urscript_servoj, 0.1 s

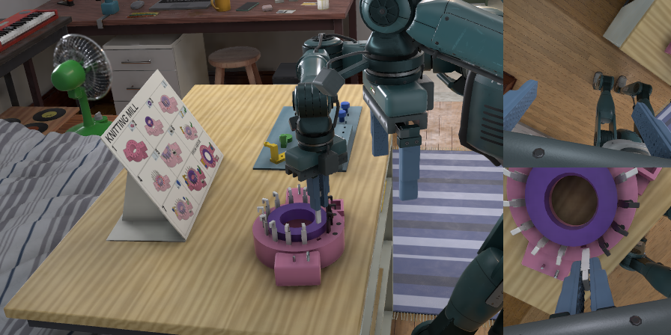R joints 88 20 -84 100 -91 95 141, 424 -30 135, 0 0 -100, -88 -47 0, 8. L joints 152 56 -121 94 -57 110 -145, 387 332 387, 0 0 -100, 0 -100 0, 110. Torso joints 388. Base. Camera 608 1077 800, -5 -89 -46, -99 11 -10
servoj([1.5406, 0.3573, -1.4733, 1.7384, -1.5848, 1.6652, 2.4579]) # right
rq_move(236) # right
servoj([2.6451, 0.9746, -2.1166, 1.6399, -0.9876, 1.9173, -2.5354]) # left
rq_move(0) # left
set_torso([0.388])
set_base([0.000, 0.000, 0.0000])

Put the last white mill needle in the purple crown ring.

servoj([1.5038, 0.3337, -1.5015, 1.7129, -1.6297, 1.6252, 2.4625]) # right
rq_move(243) # right
servoj([2.6458, 0.9755, -2.1164, 1.6407, -0.9871, 1.9174, -2.5351]) # left
